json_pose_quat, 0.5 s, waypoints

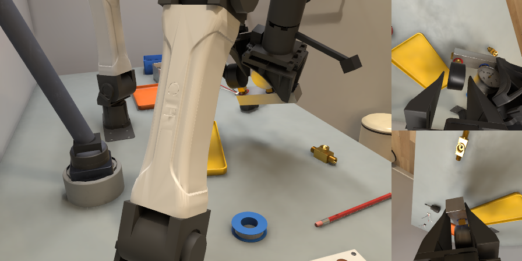R 388 23 129, 4 40 -92, -72 -62 -30, 32. L 306 97 160, 10 -19 -98, 59 -78 22, 49. Camera 39 -570 351, 23 88 -41, 96 -27 -4
{"right": {"position": [0.388, 0.023, 0.129], "rotation": [0.195, -0.898, 0.390, 0.061], "gripper": 0.032}, "left": {"position": [0.306, 0.097, 0.160], "rotation": [0.108, 0.943, 0.314, 0.020], "gripper": 0.049}}

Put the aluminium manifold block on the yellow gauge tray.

{"right": {"rotation": [0.195, -0.898, 0.389, 0.062], "gripper": 0.022}, "left": {"position": [0.296, 0.096, 0.186], "rotation": [0.210, 0.799, 0.563, 0.022]}}
